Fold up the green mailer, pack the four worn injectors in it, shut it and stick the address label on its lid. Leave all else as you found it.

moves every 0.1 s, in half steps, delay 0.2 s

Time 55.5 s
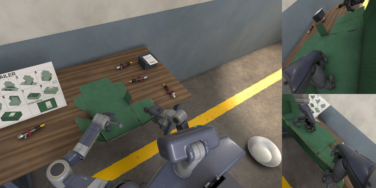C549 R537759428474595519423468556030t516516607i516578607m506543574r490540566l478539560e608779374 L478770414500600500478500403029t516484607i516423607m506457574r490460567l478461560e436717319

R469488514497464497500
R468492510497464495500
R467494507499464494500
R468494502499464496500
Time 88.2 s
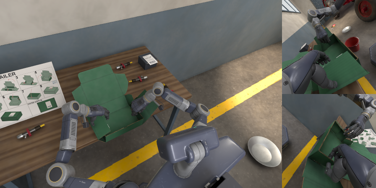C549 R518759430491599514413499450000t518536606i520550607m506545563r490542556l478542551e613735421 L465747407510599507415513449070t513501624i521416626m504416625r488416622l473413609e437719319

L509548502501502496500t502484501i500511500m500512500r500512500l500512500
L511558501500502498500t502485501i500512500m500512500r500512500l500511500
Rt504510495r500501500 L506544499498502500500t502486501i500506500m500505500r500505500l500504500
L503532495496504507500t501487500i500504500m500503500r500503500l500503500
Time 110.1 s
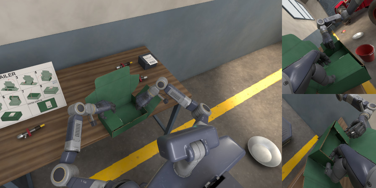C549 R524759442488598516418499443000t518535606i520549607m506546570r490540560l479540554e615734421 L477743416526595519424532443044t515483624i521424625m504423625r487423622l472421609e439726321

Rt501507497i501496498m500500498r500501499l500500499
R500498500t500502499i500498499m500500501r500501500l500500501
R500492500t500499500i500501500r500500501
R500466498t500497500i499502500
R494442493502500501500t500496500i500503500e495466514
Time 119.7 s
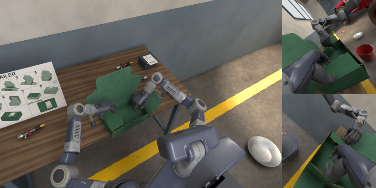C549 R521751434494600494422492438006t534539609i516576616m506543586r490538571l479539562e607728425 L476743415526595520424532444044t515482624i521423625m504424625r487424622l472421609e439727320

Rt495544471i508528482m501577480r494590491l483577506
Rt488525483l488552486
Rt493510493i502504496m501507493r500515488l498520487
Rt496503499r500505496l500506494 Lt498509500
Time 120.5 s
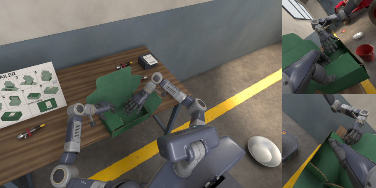C549 R520751435492600498424493436030t556604574i527644597m504653602r482645598l461621586e606728425 L476743415526595520424532443044t515483624i521423625m504424625r487424622l472421609e439727320

R473518509523480510500
R477524506519484510500t500500499
R482534501513490509500
R484542494503494505500e498522492 Lt497508500
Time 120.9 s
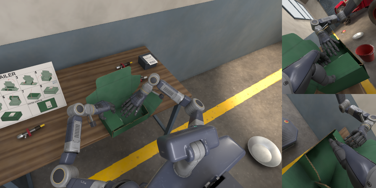C549 R514755437484598513434499425030t556604575i527644597m504653602r482645597l460623585e603730425 L476743415526595520424532443044t515483624i521423625m504424625r487424622l472421609e439727320

R477536483495498505500e492520494
R468522473493498506500e483518496
R463512470495498505500e479514499 L500514498501500498500
R465508476495498503500r500500501 Lt497507501
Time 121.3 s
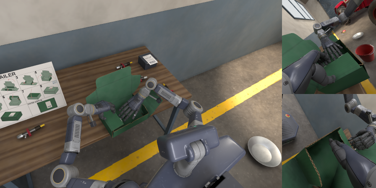C549 R509762435479597513437497422030t556604574i527644597m504653602r482645597l460623585e601735424 L476743415526595520424532443045t515484624i521423625m504424625r487424622l472421609e439727320

R468506481 L500516500
R472504487499500502500 Lt498506501
R481502490
Rr500501499
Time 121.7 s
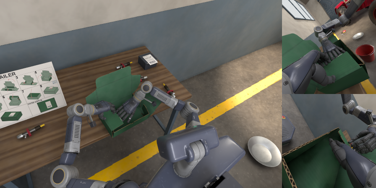C549 R502764430476597510438493421030t556604574i527644597m504653602r482645597l460622586e596736424 L476743415526594520424533443045t515484624i521423625m504424625r487424622l472421609e439727320

Rl500501499
Rr500501498
Lt498506500
hold
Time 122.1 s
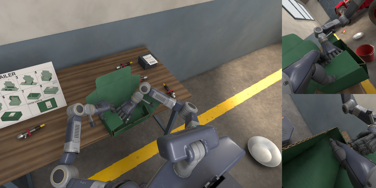C549 R500764429476596510438493422030t556604574i527644597m504653602r482646597l460623585e596737424 L476743415526594520424533443044t515483625i521423625m504424625r487424622l472421609e439727320

R498502499498500499500r500501498
R491506496493500498500
R484512496489498497500m500500501
R482514494486498495500r500502497
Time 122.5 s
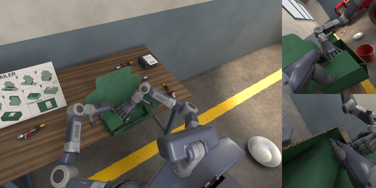C549 R500765429476597509438492422030t556604574i527644597m505653602r482643600l460623585e594737424 L476743415526594520424533443044t515483624i521423625m504424625r487424622l472421609e439727320

R482512494486500495500m499500500 Lt499506501
R486510493491502496500m499501499
R488510493493502496500m499500499
R488508493493502496500m499501499 Lt498505501
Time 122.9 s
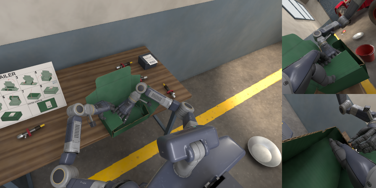C549 R496767428479598499439486422030t556604574i527644597m505653603r483642601l460623585e589737424 L476743415526594520424533443045t515483624i521423625m504424625r487424622l472421609e439727320

R488506495493502498500
R493504498m499501499
Rm498501498
Rm498502498
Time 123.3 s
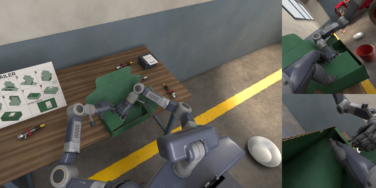C549 R494769426481598494437483424030t556604574i527644597m505653603r483642601l460623585e586738424 L476743415526595520424533443044t515483625i521423625m504424625r487424622l472421609e439727320

Rm498501498
hold
hold
R512496507504500499500 Lt498505500
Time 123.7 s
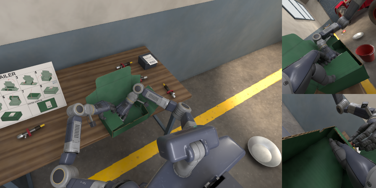C549 R494769426481598494437483424030t556604574i527644597m504653602r483642601l460623585e586738424 L476743415526595520424533443044t515483625i521423625m504424625r487424622l472421609e439727320

R531490517508502498500m499500500e526490504
R543488522510502499500m500500501e536488505
R546488525510500499500m501500501l500499500e538490503 Lt498507500
R546484525512500499500e535490501 Lt498507500
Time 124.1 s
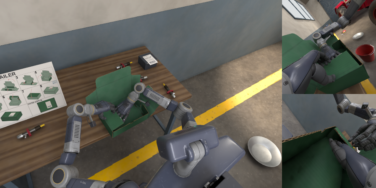C549 R498768429482598498437487424030t556604574i527644597m503654601r483642601l460623585e592736425 L476743415526594520424533443043t515481624i521423625m504424625r487424622l472421609e439727320

R546480525515502500500m501499501e539488500
R545470521519504501500 Lt499507501
R543458516521506503500l500500501
R537440501517510508500
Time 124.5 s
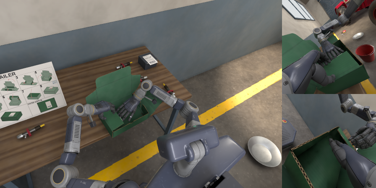C549 R508764435481598509436494423030t556604574i527644597m504653602r483642601l460622585e601734425 L476743415526594520424533443043t515482624i521423625m504424625r487424622l472421609e439727320

R527428485512514513500l500501500
R519430479508514514500e540488494
R515440480505512513500
R509462487502508508500 Lt499508501
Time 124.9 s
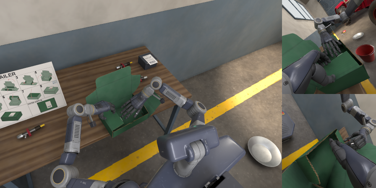C549 R515750435475594522430498429030t556604574i527644597m504653602r483642601l460623585e611731423 L476743415526594520424533443043t515482624i521423625m504424625r487424622l472421609e439727320

R503486495
Rl500499500
hold
Rr500501499
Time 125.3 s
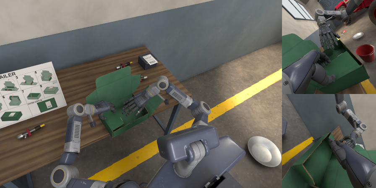C549 R517743432472593525426496432030t556604574i527644597m504653602r483642601l460623585e614731422 L476743415526594520424533444043t515482624i521423625m504424625r487424622l472421609e439727320

Rt506497502i499497503m500497503
Rt521476515i495488512m499475517r500489509l500497503
Rt519446534i491479518m499422518r503444520l503472518
Rt492420545i490472520m501399482r506407496l513432510
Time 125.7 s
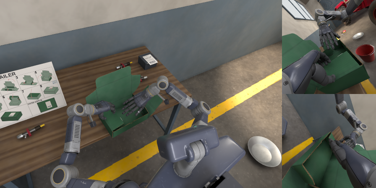C549 R517743433472593525427496432030t559602575i526642599m504651604r483642601l460622585e614731423 L476743415526594520424533444043t515482624i521423625m504424625r487424622l472421609e439727320

Rt447408537i493473516m503421454r507413455l518423479
Rt443434518l513445460
Rt462465503l508483466
Rt488484496m500499494l504499488
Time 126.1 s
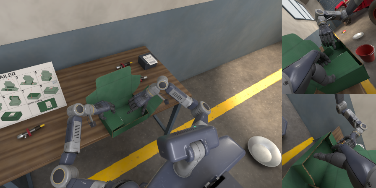C549 R517743433472593525427496432051t545513625i516611621m505546586r489542587l472545585e614731423 L476743415526594520424533444043t515482624i521423625m504424625r487424622l472421609e439727320

Rt493497499i500498501r500501495l501501494
R495498495501500504500t494511500i500490502r500501496
R487498489503502505500t495516498i500488502
R479498483506502507500t498514496i500488501 Lt498508501
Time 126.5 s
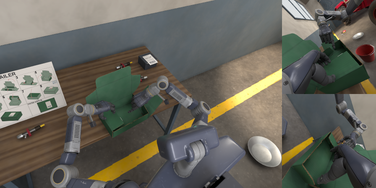C549 R517743432472593525427496432069t519490624i515605624m506544574r490540568l479539561e614731422 L476743415526594520424533444043t515482624i521423625m504424625r487424622l472421609e439727320

R474498478506502509500t500511489
R469500475507504511500t501511485
R466498474507506513500t500505491i500495491e493510498
R464498472508506514500t500504493i500491486e493508498
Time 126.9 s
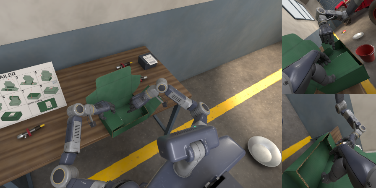C549 R512743429467590529426494433042t516510617i515590626m506544574r490540566l479539560e612734422 L476743415526594520424533444043t515482624i521423625m504424625r487424622l472421609e439727320

R464500472508504514500i501489483 Lt499509501
R464498472507504513500t500506497i500497502r500500499
R462498473509504512500t499500500i499505505
R462502473509504512500t499500500i500500498 Lt499509500
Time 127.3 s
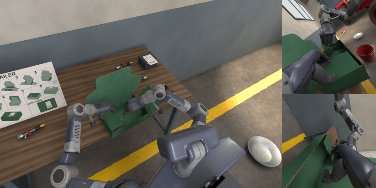C549 R503742423459584536424490436031t516516608i516579611m506544574r490540566l479539560e610736422 L476743415526594520424533444043t515482624i521423625m504424625r487424622l472421609e439727320

R462502473509504512500t500506499i501489490m500500498r500500498l500500499
R462504473509502512500t501513496i503481488m500500497r500500497l500500497
R462506473511500510500t500498499i500501496m501500500r500500499l501500500e476508502
R461506475511500510500i499507499m500500502r500500502l500500501e474504505
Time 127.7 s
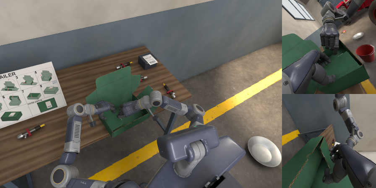C549 R495742417453577543423488438025t516520607i516574610m506544573r490540565l479539559e605739422 L476743415526594520424533444044t515482624i521423625m504424625r487424622l472421609e439727320

R461506475511500510500r500500502
R461510477510500508500r500500502l500500501
R462510479510500508500
R473512484508500506500t501500500
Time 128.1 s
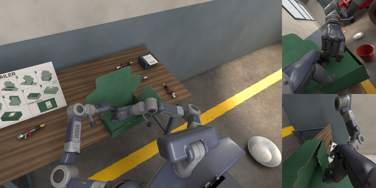C549 R486743412448570549424487437030t515516607i516578607m506544574r490540565l478539559e598740422 L476743415526594520424533444044t515482624i521423625m504424625r487424622l472421609e439727320

R490516492
R500520498
R502520501
R500520502
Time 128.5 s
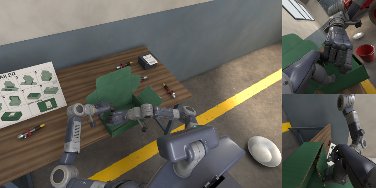C549 R481747409446566552424488436030t516516607i516578607m506544574r490540566l479539560e596744421 L476743415526594520424533444044t515482624i521423625m504424625r487424622l472421609e439727320

R500520500
R500514500
hold
Rt500499500
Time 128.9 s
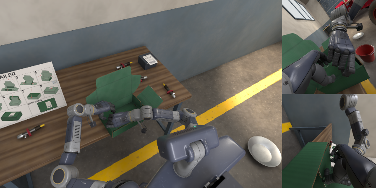C549 R481750410445566552424487436030t516516607i516578607m506544574r490540566l479539560e597746420 L476743415526594520424533444044t515482624i521423625m504424625r487424622l472421609e439727320

hold
L500514500
L500502500497502503500
L499486502490504511500
L491488498488504518500t499507501
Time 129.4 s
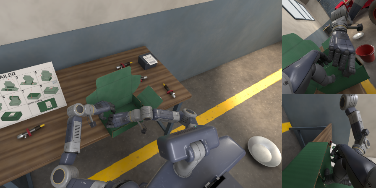C549 R481750410445566552424487436031t515516607i516579607m506544574r490540566l479539560e597746419 L476743415525595519424531444045t515484624i521423625m504424625r487424622l472421609e439726321

Ri500498501 L484502488487502520500t500497500e496458509
L486522487488500518500t501493500
L494538493491500513500
Ri500498501 L504544499494502508500
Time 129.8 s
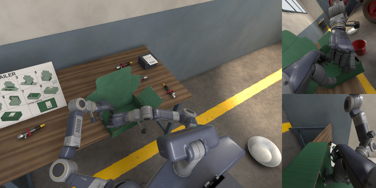C549 R481750409445566552424487436031t515516607i516579607m506544574r490540566l479539560e597746419 L473744414512599509420515443049t514487625i521423625m504424625r487424622l472421609e439719323

Rt501500500 L509538504t500498500
Ri500498501 L507526502
L502514501
Lm500499501
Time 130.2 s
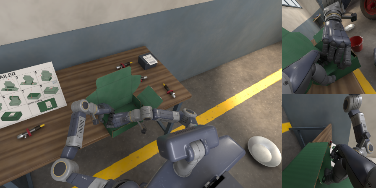C549 R481750409445566552424487436030t516516607i516578608m506544574r490540566l479539560e597746419 L474752414509599506419511443044t515483625i521423625m504424625r487424622l472421609e440722324

Ri500499500
Lt500497500i500501500m500499501r500503500l501501500
L501510498499502502500t500494499i500505500r500506500l501505500
L502520493497506505500t500499499
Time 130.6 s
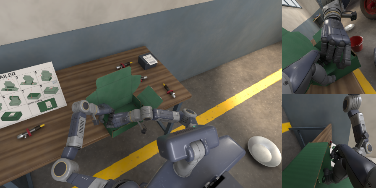C549 R481750409445566552424487436030t516516607i516577608m506544574r490540566l479539560e597746419 L474752414509599506419511443045t515483625i521423625m504424625r487424622l472421609e440722325

L502526493496506507500i500501500l500504500
L499528496494504510500t501492499i501502499m500502499l500502500
L500528498489504515500e506486515
L501526498487504520500i500502500e508476525
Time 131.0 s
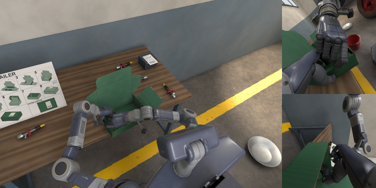C549 R481750410445566552424487436030t516516607i516578607m506544574r490540566l479539560e597746419 L474757413504600503416505446041t515481624i521426625m504423625r487429622l473426609e440722326

R502496500i500500501 L504520499487504522500i500503500m500502500r500502499l500501500e511476528
R502486500 L504516501487502522500t500494499i500504500r500503499e513478528
R500474500 L504514501489502519500t500493499i500505500m500502500r500502499l500502500e513476526
R501472498 L504508501490502517500t500491499i500505500m500502500e515482527
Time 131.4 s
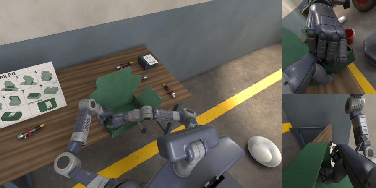C549 R481749410445566552424487436030t516516607i516578608m506544574r490540566l479539560e596745420 L473761413489599493415487448035t515477624i521428625m504426625r487431621l473427609e442717331

R501478498i500500499 L504504499492500510500t500489498m500503499l500502500e511488518
L504502499t500488498i500505499m500503500l500502500
Lt501489498i500507499m500504500l500503500
Lt501489498
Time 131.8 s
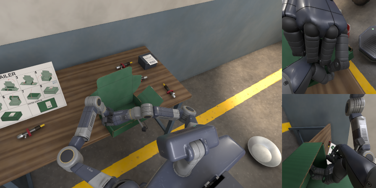C549 R481745410445566552424488436030t516516607i516577607m506544574r490540566l479539560e595742422 L473763413481597488417477449028t515473623i521431625m504429624r487432621l473429609e444714334

Lt501488497m500503499l500502500
Lt500492498i500506499m500502500l500502500
R501500498 Lt500496499i500504499m500501500
Lt500498500i500503500
R502500500 Lt500499500i500502500m500499500r500499501
R502500500 Lt500499500
Lt500499500i500501500
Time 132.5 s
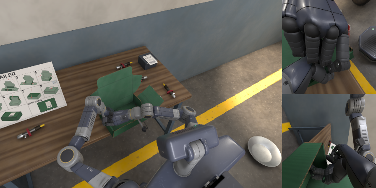C549 R481745410446566552424488436030t516516607i516578607m506544574r490540566l479539560e596742421 L474762413481597488417478449028t515473624i521431625m504431625r487431621l472433609e444714334

Lt500499500
Rt500505499i500495500 L500502498500502502500t500495499i499504499m500501500r500501500
R501496496 L500504498498500507500t502482495i499510497m500505499r501503499
R500496494 L499504496494500510500t503473491i499515496m500507498r501504499
R502494493500498502500t501503500i501495500 L497504495t503473491i500515496r500504499
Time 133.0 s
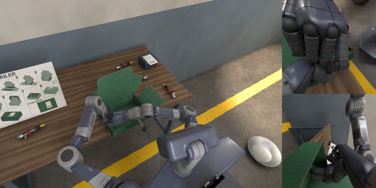C549 R481745410446566552424488436025t516519606i516574607m506544574r490540566l479539560e596742421 L474763413479597487417476450027t515473624i521432625m504431625r487432622l472433609e444713335

R502494493499498502500t501503500i501495500 L495506495t503472490i500516496m501508498l500501500
R500494494499498502500 L492504494502500500500i500517495r500502500
R500494494499498502500t500502500i500495500 L492504492505502495500t503472489i499518495r500503500
R500494494499498502500t500503500i500495500 L492502492507502488500i499518494m500509497
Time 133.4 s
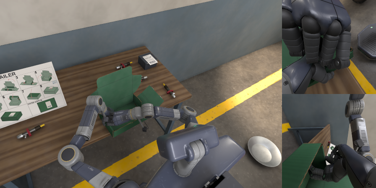C549 R481744408444565551425486435019t517523606i517569607m506544574r490540566l479539560e596743421 L473763412478597487417475450022t515469623i521432625m504432625r487435621l472434609e444713334

R500494494499496502500t500503500 L492500494510502483500t503472489i499520494m500510497r500504499l500502500
R502494493t500504500i500495500 L495498495511504481500t503473488i499521493r501505499
R502494493500498502500t501504500i501495500 L495498495513504478500t503474489i499522493m500510497r501505498l500503500
R502494493 L495496495514502476500t503477490i499521492m500509497r500505499
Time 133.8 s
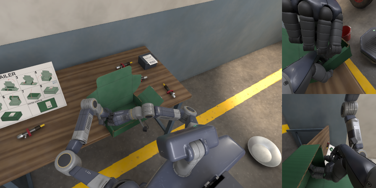C549 R481743407442565549427484434013t517526606i518564608m506544574r490540566l479539560e596743421 L472763412490599494414489451009t515460621i521436625m504437624r488438621l472435609e442719329

R501494496498498500500t501503500i501495500 L495494495511500479500i500521492m500508497r500504499l500503500
R501496496t500503500i500495500 L497496497505500488500t503478490m500509497
Rt500503500i500495500 Li500522491r500505499l500503500
Rt499504500i500495500 Li499523490m501510496
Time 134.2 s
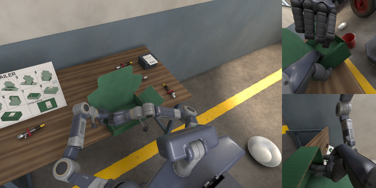C549 R481742406441565548428483433006t518530606i519558608m506544574r490540566l479539560e597743421 L471763411505600502413505451003t515457620i521438625m504439624r488440621l472438609e441725325

Rt500504500i501495500
Rt500504500i501495500 L501498498t504477489r501506498
Rt500504500
Rt500504500 L501498498
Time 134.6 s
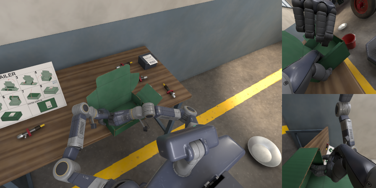C549 R481742406441565548428483433000t518535606i519553608m506544574r490540566l479539560e597743421 L471763411505600502413505451003t515458621i516439624m504440624r488443620l472440609e441725325

Rt500504500
Rt500504500
Rt500505500
Rt500501499i500498499 L501498498502500500500
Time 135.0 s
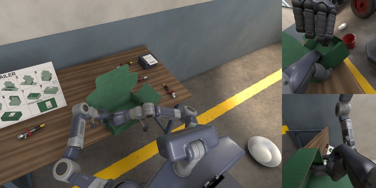C549 R481742406441565548428483433000t517539607i520551608m506544574r490540566l479539560e597743421 L471762411505600502413505451003t515458621i516439624m504440624r488443620l472440609e441725325

R500498498t500502498i500497498m500500498r500500498l500500498 Lt503477489i504523490m500509496
R485498491500506500500m500500497r500500497 L486498495500506500500
R464500482500516500500m500500497l500500497 L468498490500516500500e502488508
R450500476502520500500m500500497r500500497 L457500486500520500500e502486510
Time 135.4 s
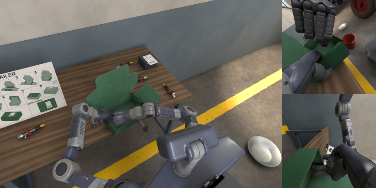C549 R480742406442565549426483434000t517540606i519551608m506544573r490540565l479539558e595743421 L470762411505600502412505453003t515458621i516439624m504441624r488444620l472440609e441725325

R448498476502520501500m500500497l500501498 L455500485500520500500t502478489i504524489e503486514
R465498484500514502500r500501498 L470498489502514500500e503492512
L490496494e501498506
R501498498m500500499l501500499 L501498498t498477489i498522490m500507496
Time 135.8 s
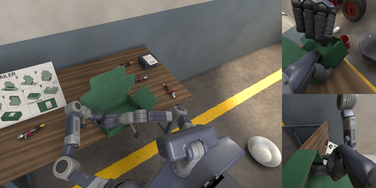C549 R470742402449565556418484445000t517539606i519551608m506544569r490540562l478540556e580743421 L461762409505600502406506465003t517458621i522439625m504442624r488445620l472440609e441722327

hold
hold
Li502523490
R500502498r499500499 Lt500482492i504519493m501506498
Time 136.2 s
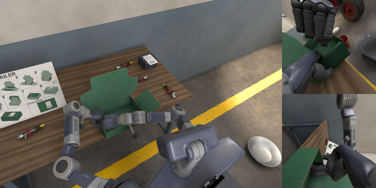C549 R470742402449565556418483445000t517539606i519551608m506544568r491541561l479540555e579743421 L461762408505600502406506466003t515458622i516440624m503442623r488444620l472440609e441722327

R492512500500492500500i501498499 Lt498487495i501515494m501504498r500501500
R485522504500484500500 Lt494490496i496509497m501502499
R489526505500488500500 Lt496492497i498508497m501502499
R496528501 Lt497494498i499509497m501501500
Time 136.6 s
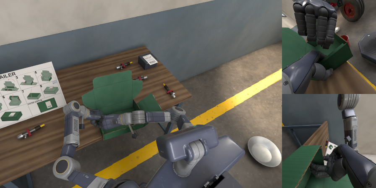C549 R468745402446565553422483440000t517540606i520551608m506544568r490541560l479540555e580744421 L461762408505600502406506466004t515460622i521441625m504441624r488442621l472440609e441722327

R500528498500498500500t501501499i500499499 Lt498495499i499508497
R501522498 Lt498495498
R501516498 Lt498493498i500509497m500503499l500502500
Lt499493498i500508497r500502499
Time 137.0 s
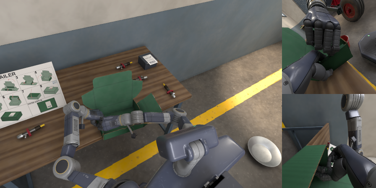C549 R467749402444564552423483438000t518539606i520551607m506544568r490541560l479540555e582747419 L461762408505600502406506466006t514462623i521441625m505441624r488443621l472440609e441722327

Lm500502499
Li499507498m500501500
R501512498501500498500
Lt500493498
hold
L500502498
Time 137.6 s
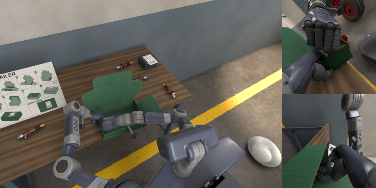C549 R467749402444564552423482438000t518539606i520551607m506544568r490541560l479540555e582747419 L461762408505600502406506466006t514462623i521442625m504441624r488443621l472442609e441722327

hold
hold
R500516498t500502499e502498501 Lt500496499i500505499r500501499l500501500
R500518498 Lt500499500i500501500m500501500r500501500l500501500
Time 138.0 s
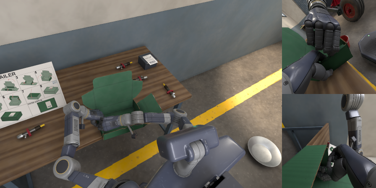C549 R467749402444564552423482438000t518539606i520551607m506544568r490541560l479540555e582747419 L461762408505600502406506466005t514462623i521441625m504441624r488443621l472442609e441722327

R501522498 Lt500501500i500499500m500499500r500499500l500499500
R501524498 Lt500502500i500498500m500497500r500497500l500497500
Ri500498500 Lt500504500i500496500m500496500r500496500l500495500
R500522498 Lt500506500i500495500m500495500r500494500l500493500
